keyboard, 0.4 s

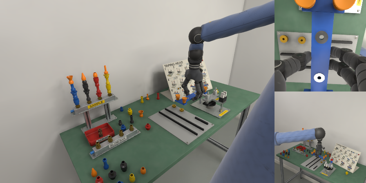R 304 488 886, -1 100 0, 58 0 -81, 32, tips 0 -27 176, 15 27 177, -15 27 178. Base. Camera 1495, -3 44 90, 100 7 0

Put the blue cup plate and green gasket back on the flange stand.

> d58 r22 w30 x15
